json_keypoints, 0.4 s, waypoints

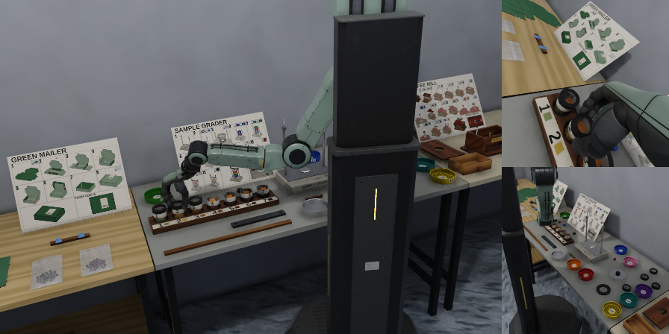R 172 655 75, 1 0 -100, 63 78 1, 51, tips 19 19 148, 32 89 150, 8 90 149, -13 52 67. Base. Camera -1434 398 957, 91 -2 -42, -5 -100 -6
{"arm": {"points": [171.5, 654.4, 195.0, 150.1, 627.3, 74.7, 194.7, 682.5, 75.2], "thumb": [19.5, 19.5, 148.0], "index": [31.7, 89.1, 149.5], "middle": [8.1, 89.8, 149.3], "ring": [-13.3, 51.6, 67.1]}, "base": [0.0, 0.0, 0.000]}

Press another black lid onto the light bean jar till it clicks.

{"arm": {"points": [171.6, 654.3, 194.4, 142.0, 617.2, 74.1, 202.9, 692.3, 74.8], "thumb": [19.4, 7.0, 148.2], "index": [30.5, 104.3, 149.6], "middle": [8.2, 105.3, 149.4], "ring": [-13.3, 49.7, 75.9]}}
